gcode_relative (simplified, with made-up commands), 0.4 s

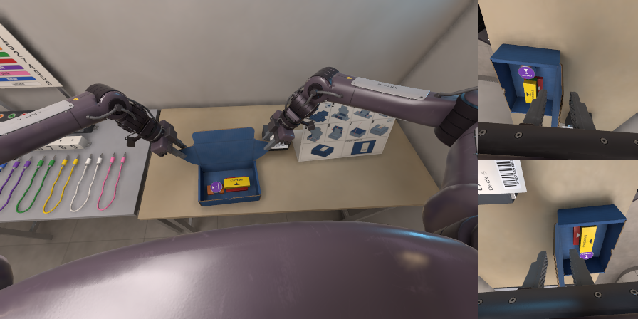R 505 -164 199, 1 42 -91, -100 3 0, 32. L 510 155 198, 0 -42 -91, 100 0 0, 32. Base. Camera 124 -9 773, 49 -6 -87, -13 -99 0

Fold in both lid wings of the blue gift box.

T1 G91 G1 X-0.6 Y2.5 Z-3.4 A0.0 B0.1 C-0.2 S0.0
T2 G91 G1 X-0.9 Y-2.1 Z-4.2 A0.0 B0.1 C-0.2 S3.2
